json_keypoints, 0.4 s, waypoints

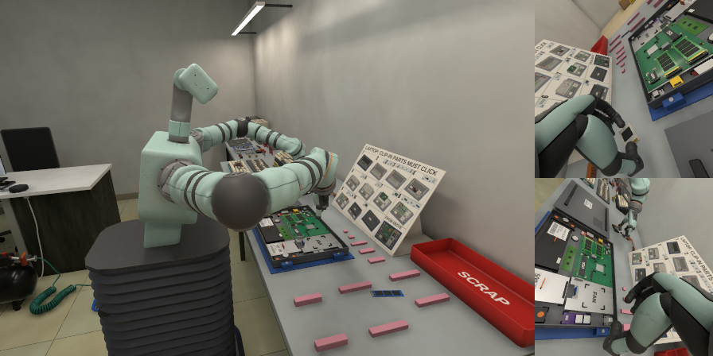R 449 -249 163, 0 0 -100, 57 82 0, 19, tips 14 17 90, 14 62 91, 5 36 63. L 575 157 68, 1 1 -100, -38 93 0, 15, tips 14 -19 91, 14 -57 92, 6 -37 55. Base. Camera 127 -943 534, 22 92 -32, 97 -25 -3
{"right": {"points": [448.8, -249.3, 282.7, 437.5, -265.1, 162.6, 460.0, -232.8, 162.7], "thumb": [14.0, 17.1, 90.4], "index": [13.7, 61.8, 91.4], "middle": [5.1, 36.4, 62.7]}, "left": {"points": [573.3, 155.5, 187.7, 568.2, 172.9, 67.8, 581.4, 140.5, 67.6], "thumb": [14.0, -19.1, 91.4], "index": [14.3, -56.7, 92.2], "middle": [5.6, -36.8, 55.0]}, "base": [0.0, 0.0, 0.000]}

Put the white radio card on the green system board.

{"right": {"points": [448.6, -249.4, 282.1, 437.3, -265.1, 162.1, 459.7, -233.1, 162.2], "thumb": [14.0, 17.0, 90.4], "index": [13.6, 61.4, 91.6], "middle": [5.1, 36.4, 61.9]}, "left": {"points": [533.0, 52.6, 174.7, 533.1, 63.0, 54.7, 534.5, 42.7, 54.7], "thumb": [13.8, -22.7, 89.6], "index": [15.2, -51.2, 90.1], "middle": [5.6, -36.7, 55.7]}, "base": [0.1, 0.0, 0.000]}
